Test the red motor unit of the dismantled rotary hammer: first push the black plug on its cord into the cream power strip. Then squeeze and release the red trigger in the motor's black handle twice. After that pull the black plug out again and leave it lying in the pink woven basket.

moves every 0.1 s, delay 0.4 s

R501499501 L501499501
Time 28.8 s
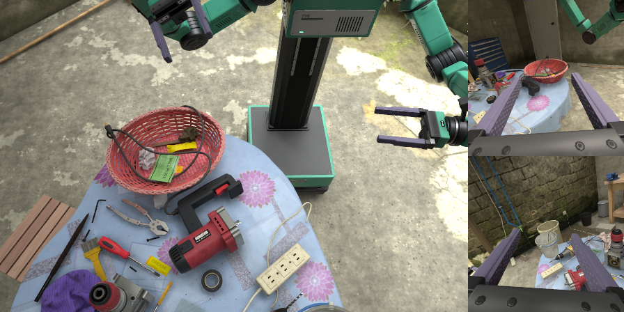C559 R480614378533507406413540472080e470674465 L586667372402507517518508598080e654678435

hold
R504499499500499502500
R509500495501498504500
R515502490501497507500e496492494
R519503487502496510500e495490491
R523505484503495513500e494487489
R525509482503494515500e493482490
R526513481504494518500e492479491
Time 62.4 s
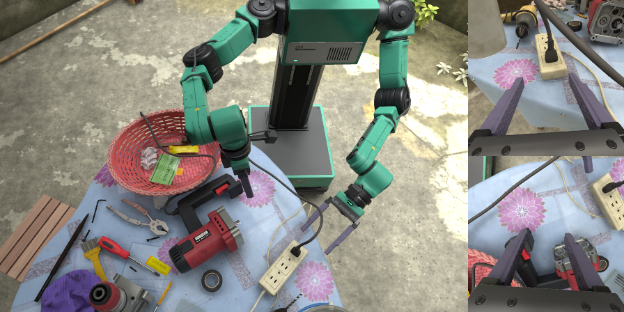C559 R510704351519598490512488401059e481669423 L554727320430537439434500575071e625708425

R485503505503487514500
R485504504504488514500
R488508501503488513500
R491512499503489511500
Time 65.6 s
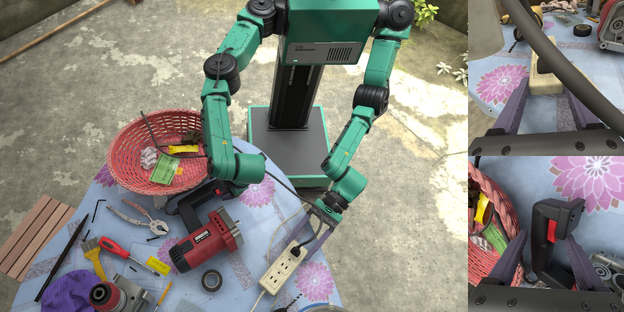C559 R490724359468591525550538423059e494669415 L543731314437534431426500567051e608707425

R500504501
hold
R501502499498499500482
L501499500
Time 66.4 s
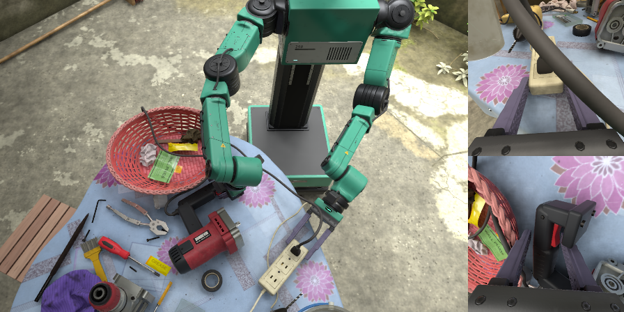C559 R488728360467591526549540423046e494670415 L543731315437534431426500568051e608707425

hold
R502498501 L501498502
hold
hold
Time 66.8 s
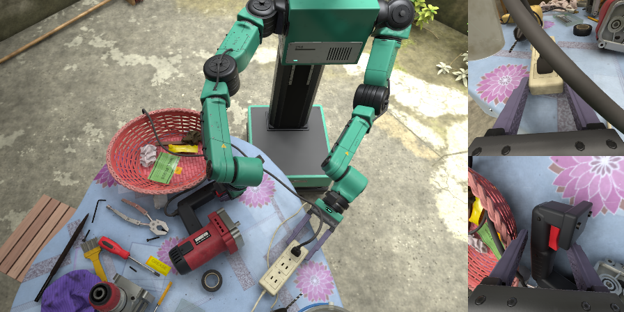C559 R488729359467591525550540423057e494671415 L543731314437534431426500568051e608707425

R501498501500500500482
hold
hold
hold
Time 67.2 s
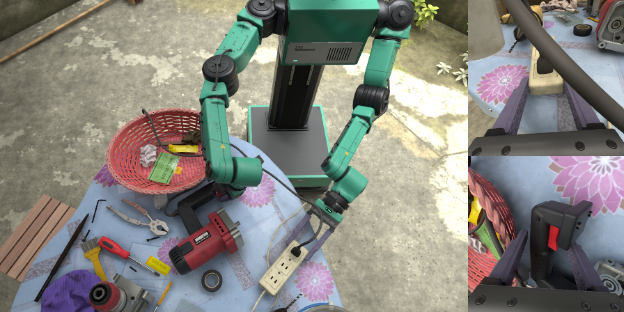C559 R488729359467591525550539423057e493671415 L543731314437534431426500567051e608707425

hold
hold
R502500500499500500511
hold
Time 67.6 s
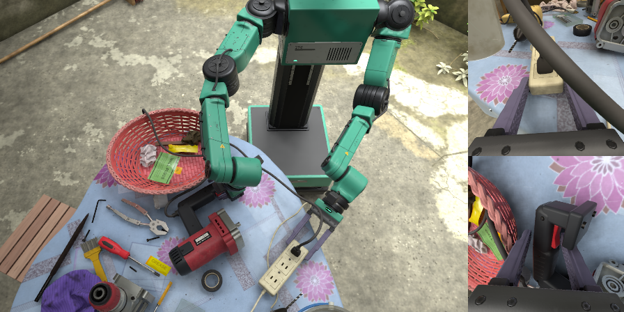C559 R488729360467591526550540423046e494670415 L543731314437535431426500568051e608707425

hold
hold
R501498502
hold
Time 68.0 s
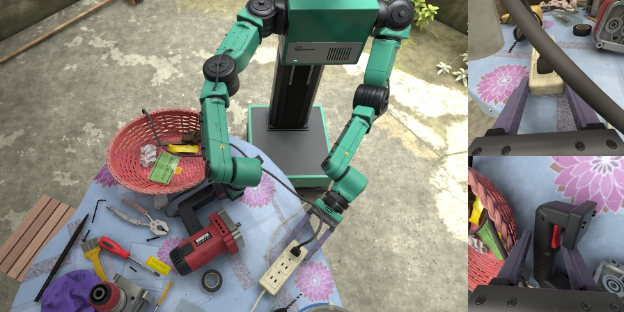C559 R488729360467591526550540423046e494670415 L543731314437535431426500568051e608707425

hold
hold
hold
hold
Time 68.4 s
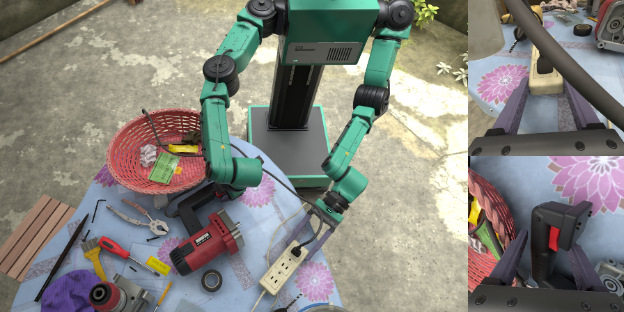C559 R488729359467591525550539423057e494671415 L543731314437534431426500568051e608707425

L501498502
hold
hold
hold
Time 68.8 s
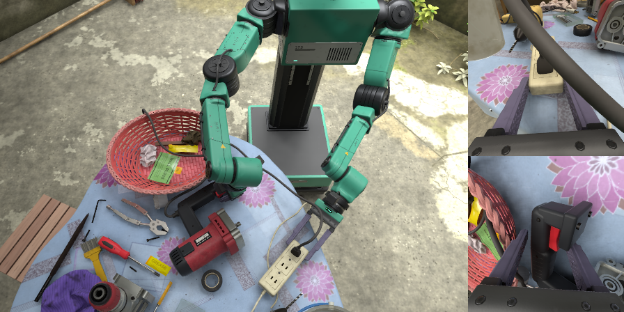C559 R489729359467591525550539423057e494670415 L543731314437534431426500568051e608707425

hold
hold
hold
R501497501
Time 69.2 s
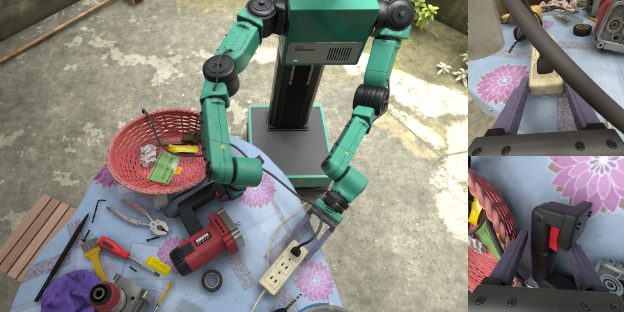C559 R488729359467591525550539423057e494670415 L543731314437534431426500568051e608707425

R503493499
R505487496499499499500
R507483494497499498500
R510479493494500497500
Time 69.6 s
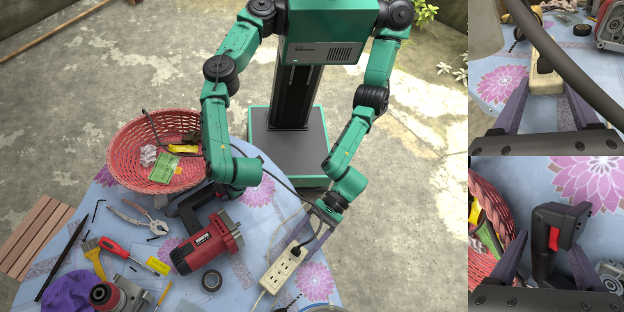C559 R489729359467591525550539423057e494670415 L543731314437534431426500568051e608707425

R512476492490501496500
R512474493488502494500
R512473494487503492500
R513475495488506491500
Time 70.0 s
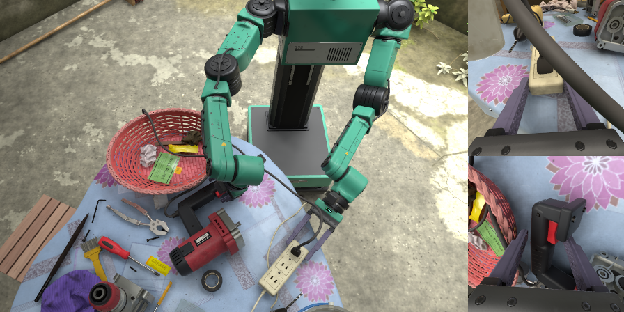C559 R490724357469592523551537422057e495668415 L543731314437534431426500568051e608707425

R515479497490508490497
R517486497493510489500
R518491497496512488495
R519494497497513487500
